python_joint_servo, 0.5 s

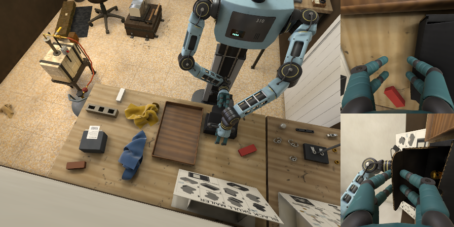R joints 31 15 -107 84 -72 -100 -65, 406 -17 134, 97 1 23, 23 1 -97, 10, tips 19 -13 131, 19 13 131, -19 13 131, -19 -13 131. L joints 75 -2 -109 48 -99 61 -122, 565 1 60, 18 1 -98, -98 -2 -18, 38, tips 19 27 132, 19 -26 131, -19 -27 131, -19 27 131. Torso joints 812. Base. Camera 969 -183 1054, -44 -12 -89, -24 97 -1
right.servo_j([0.533, 0.260, -1.876, 1.470, -1.259, -1.744, -1.127])
right.gripper.move(0.010)
right.move_thumb(0.019, -0.013, 0.131)
right.move_index(0.019, 0.013, 0.131)
right.move_middle(-0.019, 0.013, 0.131)
right.move_ring(-0.019, -0.013, 0.131)
left.servo_j([1.309, -0.028, -1.905, 0.844, -1.727, 1.057, -2.132])
left.gripper.move(0.038)
left.move_thumb(0.019, 0.027, 0.132)
left.move_index(0.019, -0.026, 0.131)
left.move_middle(-0.019, -0.027, 0.131)
left.move_ring(-0.019, 0.027, 0.131)
torso.move(0.812)
base.move(0.000, 0.000, 0.000)

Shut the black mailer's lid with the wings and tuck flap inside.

right.servo_j([0.529, 0.255, -1.877, 1.449, -1.260, -1.738, -1.112])
right.gripper.move(0.002)
right.move_thumb(0.019, -0.012, 0.131)
right.move_index(0.019, 0.004, 0.130)
right.move_middle(-0.019, 0.004, 0.130)
right.move_ring(-0.019, -0.009, 0.131)
left.servo_j([1.309, -0.028, -1.905, 0.843, -1.727, 1.057, -2.132])
left.move_index(0.019, -0.027, 0.131)
